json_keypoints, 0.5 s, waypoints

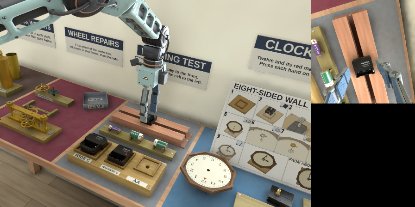R 648 88 71, 0 -1 -100, 88 47 -1, 67. Camera 163 -526 575, 55 66 -51, 80 -60 9
{"arm": {"points": [648.6, 88.5, 190.7, 610.0, 67.4, 70.9, 686.6, 107.8, 70.5]}}

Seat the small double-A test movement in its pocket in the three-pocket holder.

{"arm": {"points": [648.3, 88.2, 180.6, 610.0, 67.3, 60.7, 686.7, 107.5, 60.4]}}
